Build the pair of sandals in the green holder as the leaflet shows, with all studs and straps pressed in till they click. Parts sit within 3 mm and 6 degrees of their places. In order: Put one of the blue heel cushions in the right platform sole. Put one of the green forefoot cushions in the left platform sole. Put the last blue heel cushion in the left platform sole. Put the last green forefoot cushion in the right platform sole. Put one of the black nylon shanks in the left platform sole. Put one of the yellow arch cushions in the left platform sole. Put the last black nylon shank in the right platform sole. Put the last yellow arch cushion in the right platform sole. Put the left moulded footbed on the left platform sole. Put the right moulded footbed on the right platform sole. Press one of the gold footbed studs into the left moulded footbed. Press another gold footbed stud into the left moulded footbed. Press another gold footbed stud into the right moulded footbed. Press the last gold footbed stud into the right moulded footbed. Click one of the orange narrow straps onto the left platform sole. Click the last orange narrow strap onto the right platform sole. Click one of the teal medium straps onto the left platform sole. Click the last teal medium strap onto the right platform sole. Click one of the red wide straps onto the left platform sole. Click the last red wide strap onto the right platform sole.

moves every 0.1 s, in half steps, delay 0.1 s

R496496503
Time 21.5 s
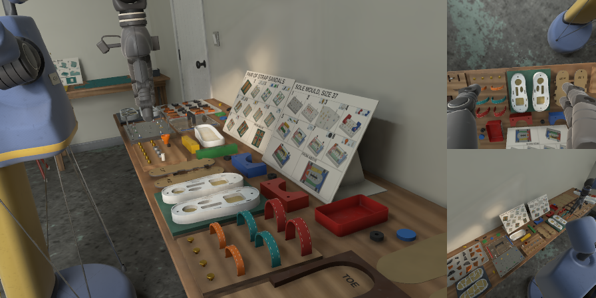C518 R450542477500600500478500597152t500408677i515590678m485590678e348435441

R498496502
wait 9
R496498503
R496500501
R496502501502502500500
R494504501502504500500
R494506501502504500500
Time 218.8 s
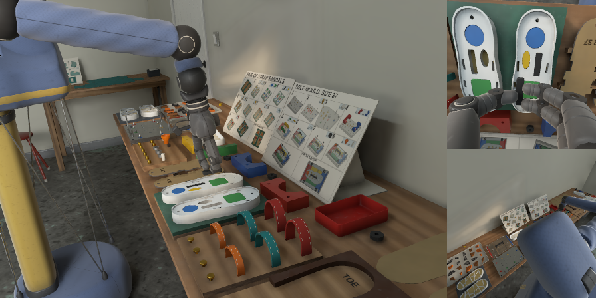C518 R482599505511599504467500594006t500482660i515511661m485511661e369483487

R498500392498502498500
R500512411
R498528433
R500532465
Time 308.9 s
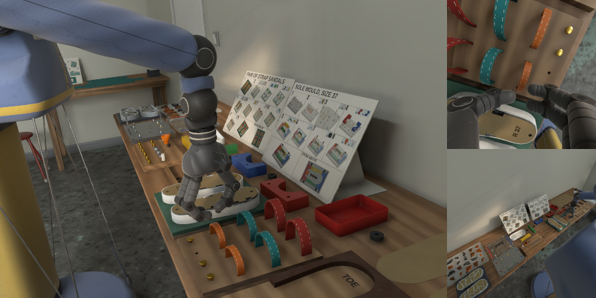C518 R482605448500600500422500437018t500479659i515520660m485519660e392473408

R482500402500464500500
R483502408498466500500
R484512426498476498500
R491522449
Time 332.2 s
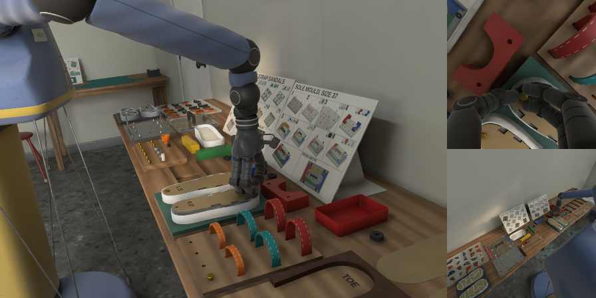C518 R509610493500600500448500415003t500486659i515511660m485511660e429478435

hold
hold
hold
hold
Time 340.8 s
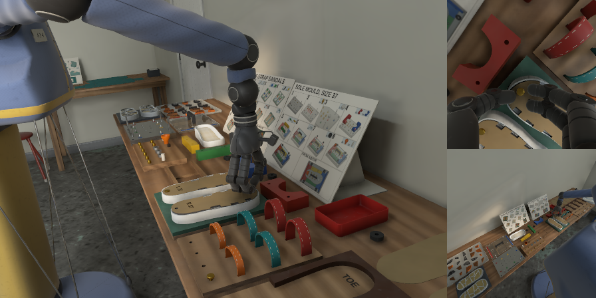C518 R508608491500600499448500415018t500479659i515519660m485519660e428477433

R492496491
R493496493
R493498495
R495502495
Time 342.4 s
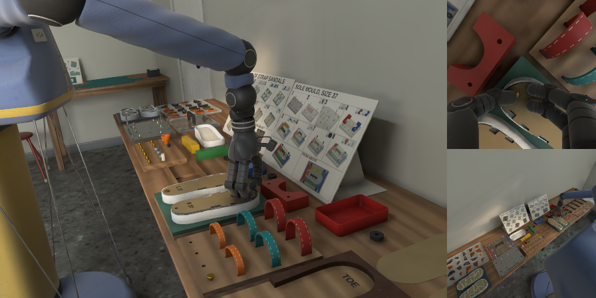C518 R507610489501600501448501415017t500480657i515519660m485519660e426479432

hold
hold
hold
R496500503t500496503
R496486503
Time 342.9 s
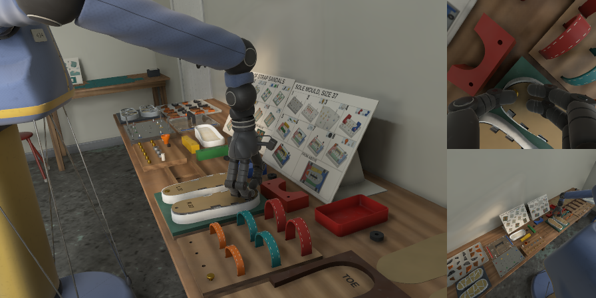C518 R507610489501600501448501415016t500480658i515519660m485519660e426479432

R496470499
R490450481498506500500
R482440459500514500500t500501498
R475454429500532500500t500502498
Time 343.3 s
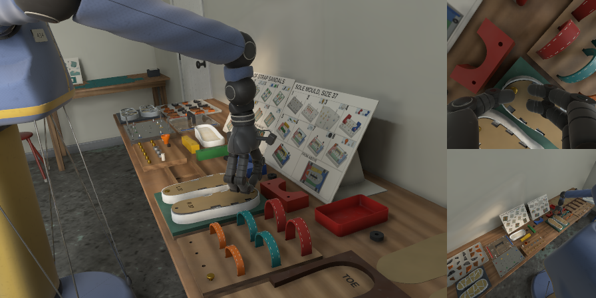C518 R506605487501600500446500416020t500477661i515519660m485519660e424477430

R466480407500550500500t500502498
R464496395500560500500e436506453
R463498391500560500500e437502455
R464496393500560500500
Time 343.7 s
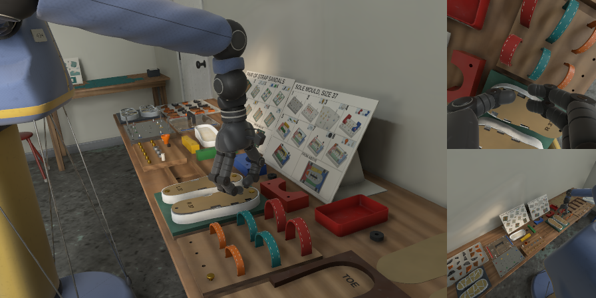C518 R501599469501600500422501437018t500478659i515519660m485519660e411475419

R464496395500560500500
R462500395500560500500
R464496393500560500500
R462498393500560500500
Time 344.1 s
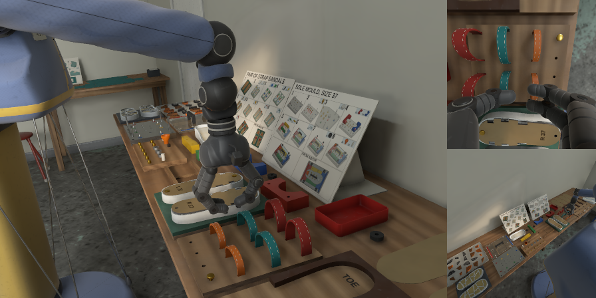C518 R494599446501600501403501477018t500479659i515519660m485519660e396477411

R464500395500558500500
R465512399500554500500
R469526408500548500500
R478542437498530500500
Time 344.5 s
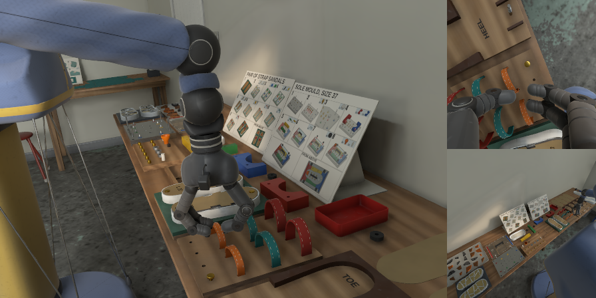C518 R486601423501600501402501519018t500479659i515519660m485519660e384479405

R488550470e511510504
R495544493
R498526498
R496510501
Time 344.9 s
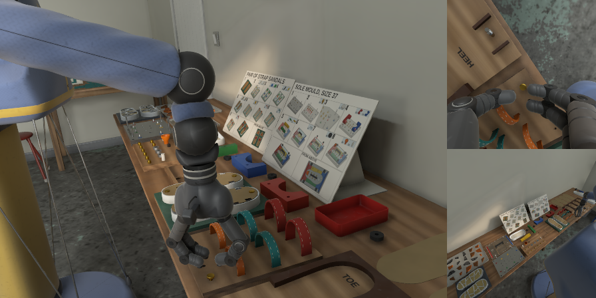C518 R484611413501600501405500532018t500479659i515519660m485519660e383481404

hold
hold
hold
hold
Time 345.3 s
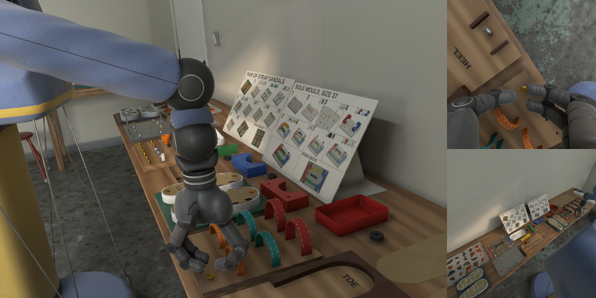C518 R483613413501600501405501532018t500479659i515519660m485519660e383481404

hold
R499498504
hold
R500496502
hold
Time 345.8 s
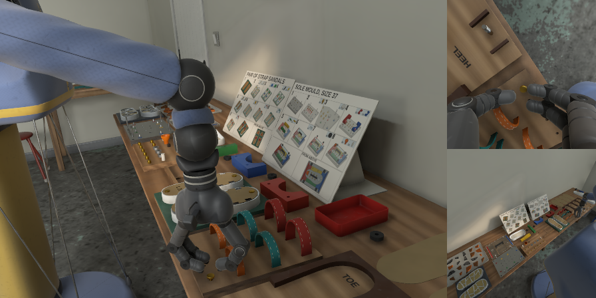C518 R484613413501600500405501532018t500479659i515519660m485519660e384481405

hold
R496496503
R496498503
R494500501500502500500
R494504501500502502500
R494506501
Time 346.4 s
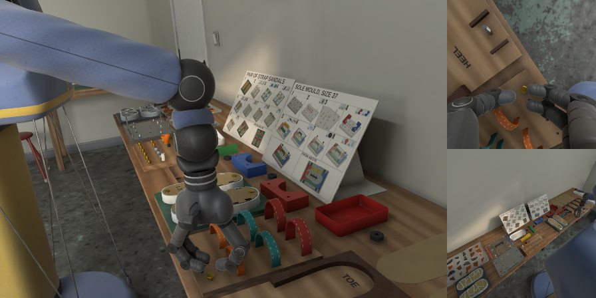C518 R483613413501600501405501532018t500479659i515519660m485519660e384482405

R496508501
R496508501
R498506502
R498506502
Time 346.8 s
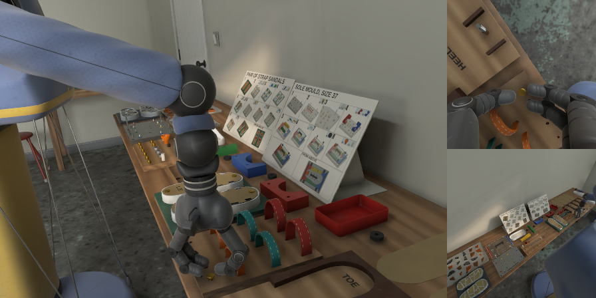C518 R483616413500600501406500533018t500479659i515519660m485519660e385482405

R498508500
R498508500
R498506502
R496504503
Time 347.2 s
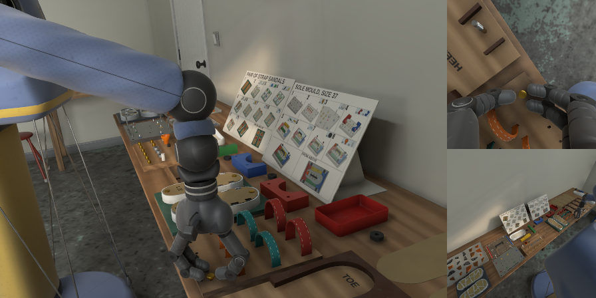C518 R483618413500600501406500533018t500479659i515519660m485519660e385483405

R496502503
R498502502
R498502502
R498502502
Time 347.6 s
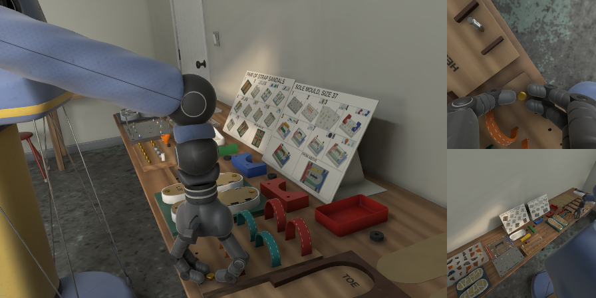C518 R483619413500600501406500533018t500479659i515519660m485519660e386484405

R498496502
hold
hold
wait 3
R500496500498500500500t500504500i500496500m500496500
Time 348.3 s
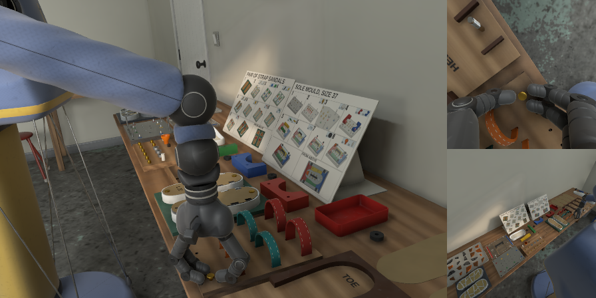C518 R483619413500600501406500533018t500479658i515519660m485519660e386484405

R502496500498498500500
Rt500504500i500496500m500495500
Rt500504500i500496500m500495500
Ri500496500m500496500
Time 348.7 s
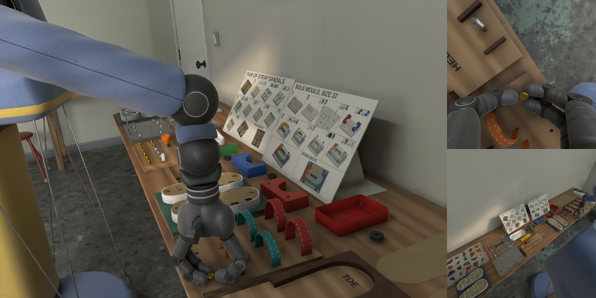C518 R484619413500600500405500532010t500483658i515515660m485515660e386484406

Rt500503500i500496500m500495500
Rt500499500i500495500m500495500
Ri500501500m500495500
Rt500501500i500500499m500500499
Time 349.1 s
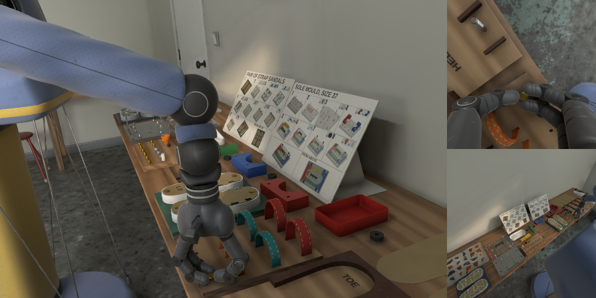C518 R483619413500600500405500532004t500484659i515512660m485510660e386484406

Rt500504498i500499499m500500499
Rt500503498
Rt500502499
R496496501m500498499
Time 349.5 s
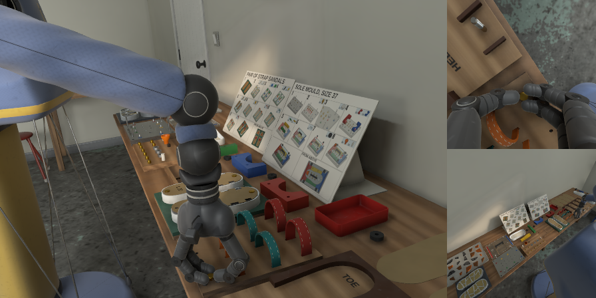C518 R483619413500600500405500532004t500485658i515512660m485511660e386484406

hold
hold
hold
R498482502
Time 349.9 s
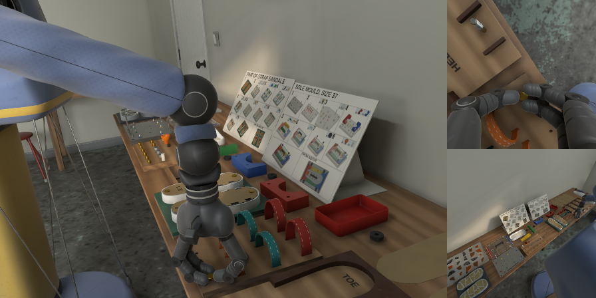C518 R483619413500600500405500532004t500485658i515512660m485510660e386484406

R496464503
R495442507
R492430514
R484422535t500502499i500498499
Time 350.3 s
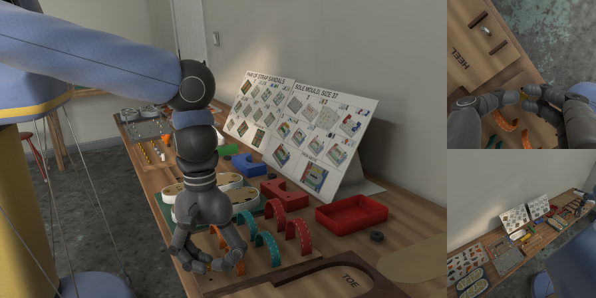C518 R483611413500600500405500532004t500485658i515512660m485510660e384482405

R476424557
R469440577t500503499i500497499m500498499
R462464592
R462482601e496494499
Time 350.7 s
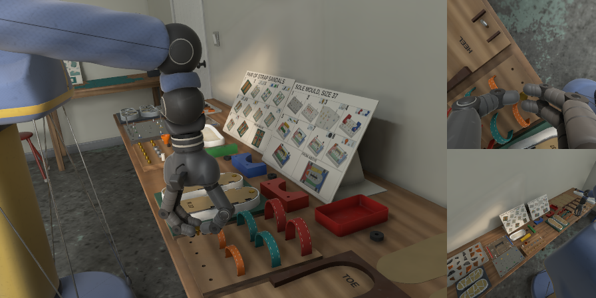C518 R477598426501600499405501532003t500485658i515512660m485510660e377479402

R460494601502500500500e500498500
R460498601e504498499
R456498602
R458496603
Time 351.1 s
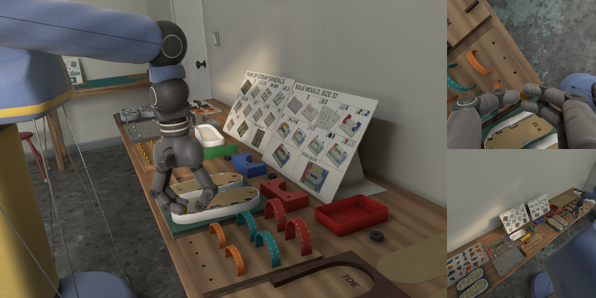C518 R468597450501600499405501532003t500485659i515511660m485510660e377478402

R460498601
R461504599
R464510592
R472522568
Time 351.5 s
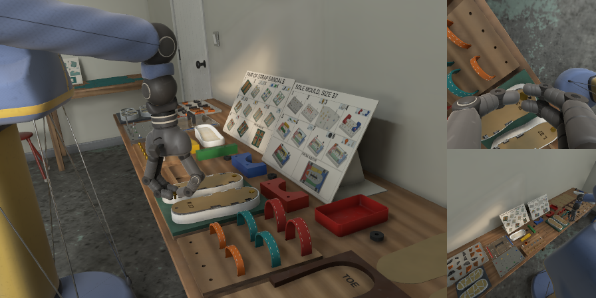C518 R461598468501600499405501532003t500485659i515511660m485510660e380479403

R481530542502500500500
R490532520
R495524507
R498512500
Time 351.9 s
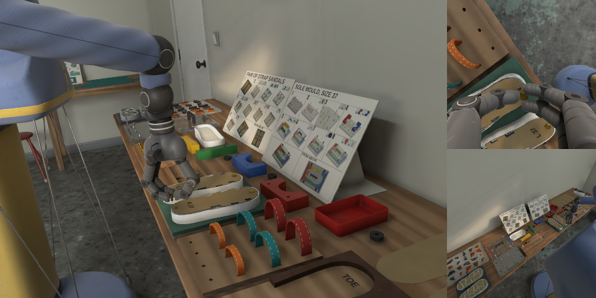C518 R458604475501600500405501532003t500485659i515511660m485510660e385481405

R498502502502500500500e498494498
Re498492498
hold
hold
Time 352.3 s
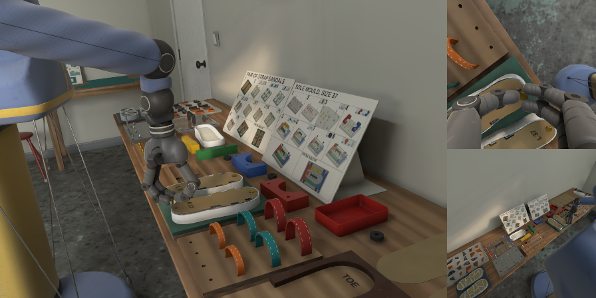C518 R458605475501600501405501532003t500485659i515511660m485510660e385481405

hold
R502498500
R506502499
R506504499
R506506499
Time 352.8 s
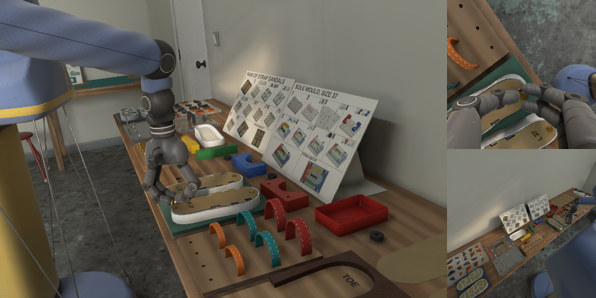C518 R459606475501600501405501532003t500485659i515511660m485510660e385481405

R504506499
R502506500
R500506502
R498504502
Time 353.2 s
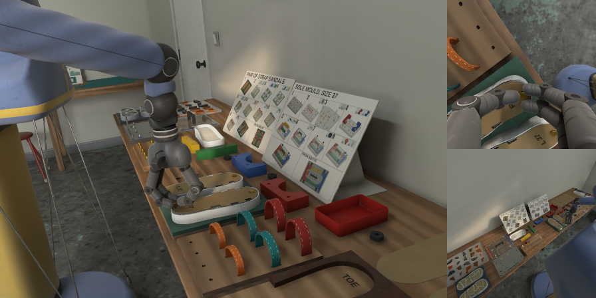C518 R460608474501600501405501532003t500485659i515511660m485510660e386481406

R498502502
R498502500
R498502500
R496502503
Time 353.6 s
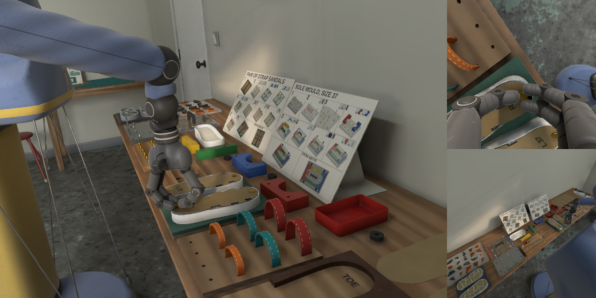C518 R460609475501600501405501532003t500485659i515511660m485510660e387482406

R498502502
R498502502
R498496502
hold
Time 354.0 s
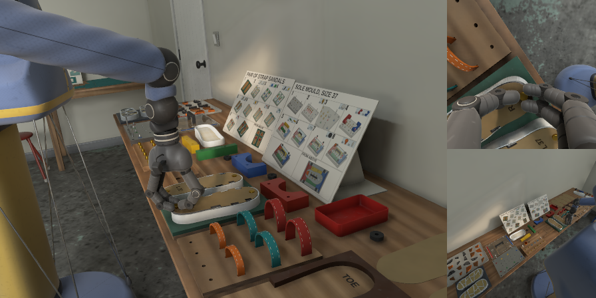C518 R460610475501600501405501532003t500486658i515511660m485510659e387482406

hold
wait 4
R498498502
R499500504
R497498505
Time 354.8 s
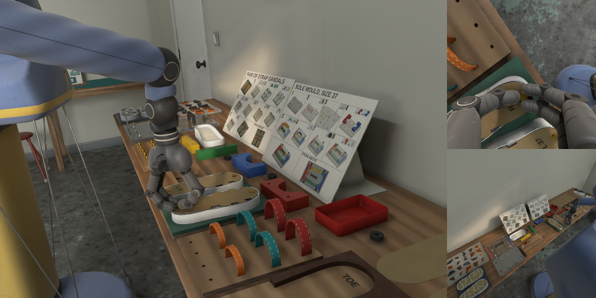C518 R460610475501600501405501532003t500486659i515511660m485510659e387482406

R498496502
R496498501
hold
hold
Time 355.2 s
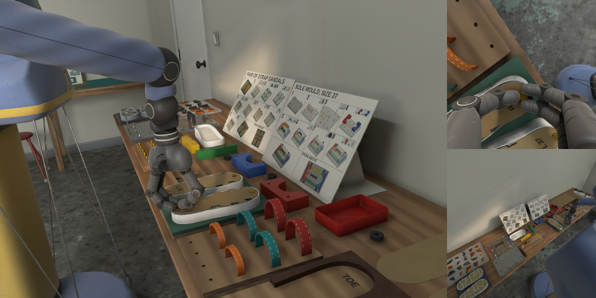C518 R460610475501600501405501532003t500486659i515511660m485510659e387482406

hold
hold
hold
R496498503
R496500503
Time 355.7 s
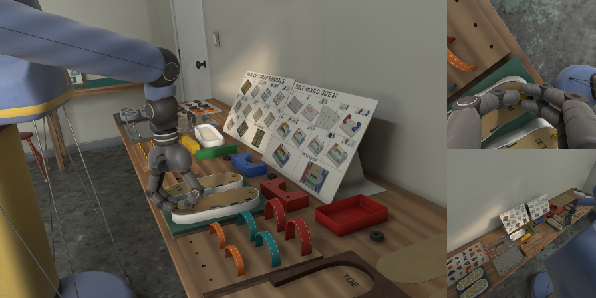C518 R460610475501600501405501532003t500486659i515511660m485510659e387482406

R496502503502500498500
R498496502500500500500
R498496500500500500500
R498498502
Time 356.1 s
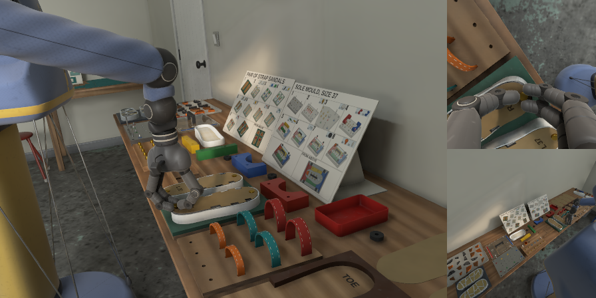C518 R460610475501600501405501532003t500486658i515511660m485510659e386482406

hold
hold
hold
hold
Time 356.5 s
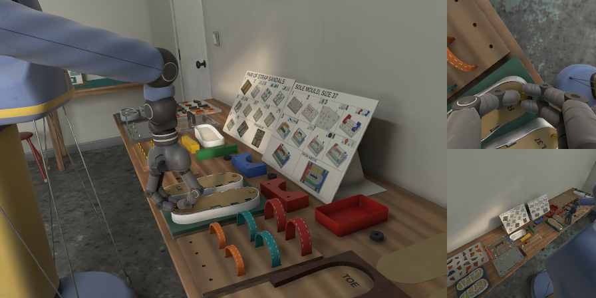C518 R460610475502600501405501532003t500486658i515511660m485510659e386482406

R499498504
R501498506
hold
R496500503
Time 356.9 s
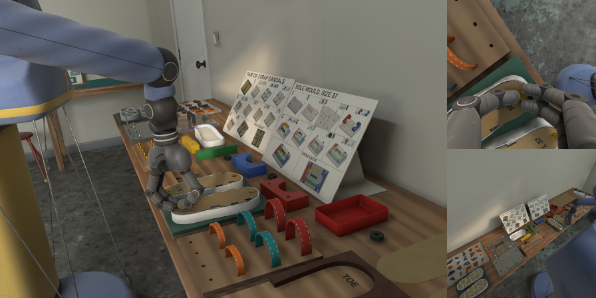C518 R460610475501600501405501532003t500486658i515511660m485510659e386482406

R494500501
R493498497
R495498497
R497500496
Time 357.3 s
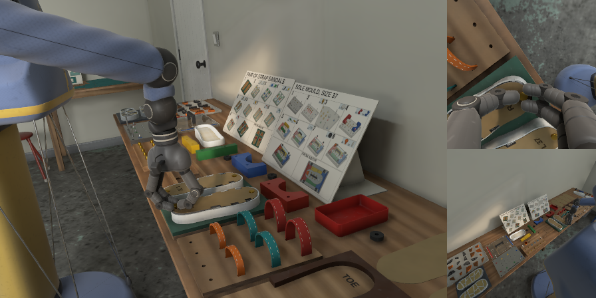C518 R459610475502600501405501532003t500486658i515511660m485510659e386482406

R502498498
R498496502
R498498500
hold
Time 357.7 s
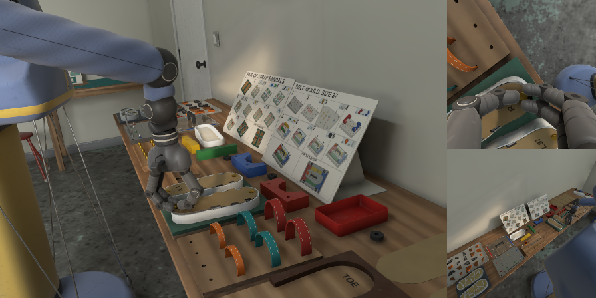C518 R460610474501600501405501532002t500486658i515511660m485510659e386482405

hold
R496498503
hold
hold
